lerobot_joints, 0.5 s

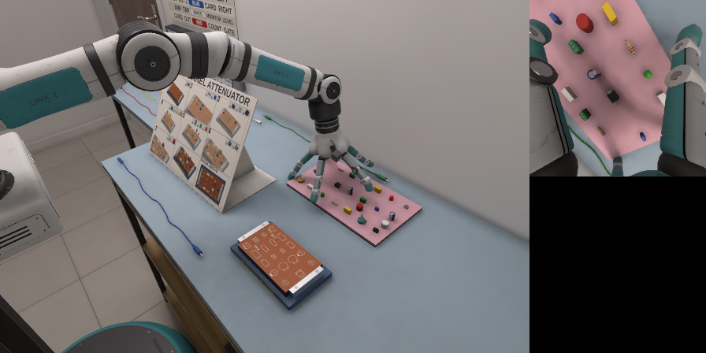R joints 12 75 44 -14 60 -94, 771 -201 818, -1 -22 -98, 2 98 -22, 158, tips 0 -117 127, 109 -35 133, 70 96 128, -70 96 128, -109 -35 133. Torso joints 701. Base. Camera 202 -672 1403, 46 64 -61, 78 -63 -7
{"j1.pos": 11.7, "j2.pos": 74.7, "j3.pos": 43.6, "j4.pos": -14.3, "j5.pos": 60.0, "j6.pos": -93.8, "grip.pos": 100, "thumb_x.pos": 0.0, "thumb_y.pos": -116.8, "thumb_z.pos": 127.2, "index_x.pos": 108.7, "index_y.pos": -35.4, "index_z.pos": 132.9, "middle_x.pos": 69.6, "middle_y.pos": 95.8, "middle_z.pos": 128.4, "ring_x.pos": -69.9, "ring_y.pos": 96.0, "ring_z.pos": 128.2, "little_x.pos": -108.7, "little_y.pos": -35.4, "little_z.pos": 132.9, "t1.pos": 700.6, "forward.pos": 0.0, "left.pos": 0.0, "turn_left.pos": 0.0}

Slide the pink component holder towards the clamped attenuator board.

{"j1.pos": 15.2, "j2.pos": 73.1, "j3.pos": 46.9, "j4.pos": -14.7, "j5.pos": 57.7, "j6.pos": -96.6, "grip.pos": 100, "thumb_x.pos": 0.0, "thumb_y.pos": -117.5, "thumb_z.pos": 126.5, "index_x.pos": 112.5, "index_y.pos": -36.7, "index_z.pos": 128.4, "middle_x.pos": 69.2, "middle_y.pos": 94.3, "middle_z.pos": 129.4, "ring_x.pos": -69.8, "ring_y.pos": 96.1, "ring_z.pos": 127.9, "little_x.pos": -112.5, "little_y.pos": -36.7, "little_z.pos": 128.4, "t1.pos": 700.6, "forward.pos": 0.0, "left.pos": 0.0, "turn_left.pos": 0.0}
